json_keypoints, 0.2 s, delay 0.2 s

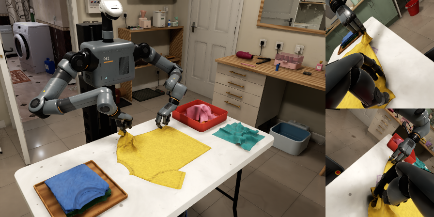R 388 -149 71, -1 0 -100, 0 100 1, 0, tips 9 51 118, 23 43 118, 6 46 64, -14 43 56. L 416 115 28, 0 0 -100, 0 100 0, 40, tips 17 -18 123, 26 -75 124, 6 -74 124, -13 -40 67. Base. Camera 1312 -777 735, -64 63 -43, 69 72 4
{"right": {"points": [388.4, -149.2, 191.5, 387.6, -158.6, 71.4, 387.5, -138.6, 71.5], "thumb": [8.8, 51.3, 117.8], "index": [23.2, 42.9, 118.4], "middle": [5.6, 45.9, 63.6], "ring": [-13.6, 42.8, 56.5]}, "left": {"points": [416.1, 115.0, 148.3, 415.6, 144.7, 28.2, 415.6, 84.8, 28.3], "thumb": [16.8, -18.2, 123.2], "index": [26.1, -74.6, 124.3], "middle": [5.6, -74.4, 124.2], "ring": [-13.1, -40.4, 66.8]}, "base": [0.0, 0.0, 0.000]}

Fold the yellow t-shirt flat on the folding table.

{"right": {"thumb": [20.7, 72.1, 106.7], "index": [21.8, 26.7, 107.1], "middle": [5.6, 44.8, 63.5], "ring": [-13.4, 42.3, 56.7]}, "left": {"points": [416.0, 114.4, 136.5, 415.6, 144.4, 16.4, 415.5, 84.0, 16.5], "thumb": [16.9, -18.5, 123.7], "index": [26.0, -75.3, 124.4], "middle": [5.6, -75.0, 124.2], "ring": [-13.2, -40.3, 66.6]}}
